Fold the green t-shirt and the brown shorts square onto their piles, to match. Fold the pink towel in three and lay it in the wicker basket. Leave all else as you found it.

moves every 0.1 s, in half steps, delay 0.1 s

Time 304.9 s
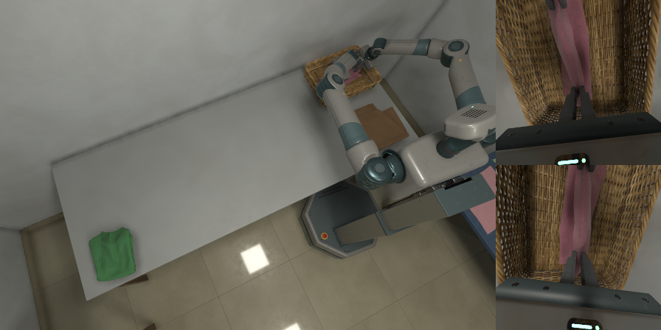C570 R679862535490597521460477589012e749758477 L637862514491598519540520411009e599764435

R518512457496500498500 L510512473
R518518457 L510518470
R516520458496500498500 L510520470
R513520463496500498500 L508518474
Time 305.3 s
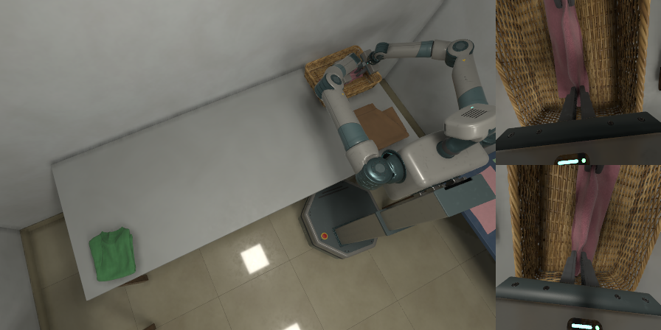C570 R682865528491598520460479589012e753758477 L639865510492598519540520411009e598764434

R510518473494500499500 L506518481496500498500
R509518481493500498500 L504518485
R505516484 L503518488495500496500
R503512488 L503512490496500498500
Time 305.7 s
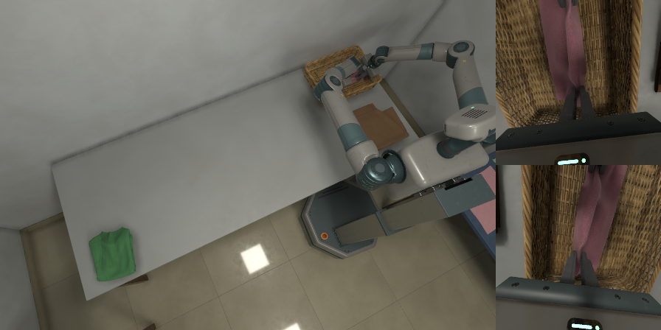C570 R683868524492598517460482590012e754759477 L640868507492598517540519410009e597766434

R501504492499500498500
L499502496
hold
hold
R497468502e496482501 L497470500e501482502
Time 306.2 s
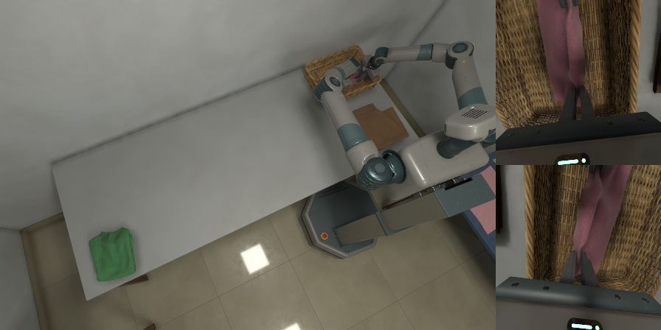C570 R684869523493599516459483590012e754760477 L641869507493598516540517410010e598767434

R495438506e500464503 L495440504e497464502
R494410512e500452500 L495412506e493446500
R494404509e502454499 L494406505e497448502
R493404510e503458498 L495404506
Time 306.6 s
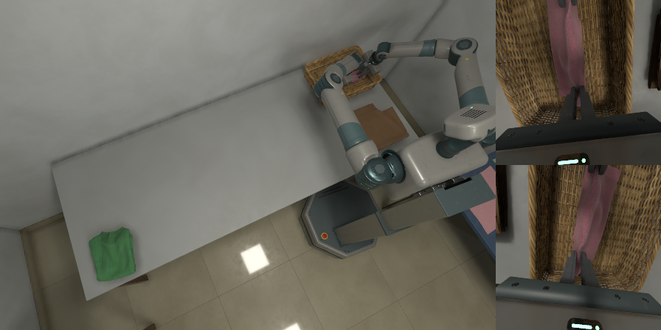C570 R683858525493598516459483590012e755753477 L640858508493598516541517410009e596759434

R492406509e496456498 L495404506
R490400507 L494400505
R490396503503500500500 L490396500501500502500
R489390498 L488390497504498502500
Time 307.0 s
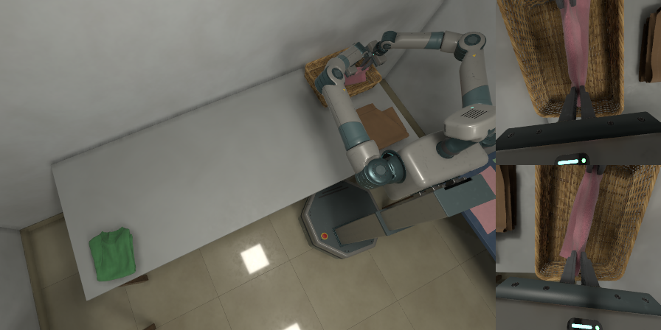C570 R682841527493598516459482590012e756744476 L639841509493598516540517410009e594749433

R488390497504500502500e506446491 L486388495
R488390497504500502500e498444491 L486390495504500502500
R484396495504500502500 L484396495
R465418483503502500500 L465420486503502500500e470452480
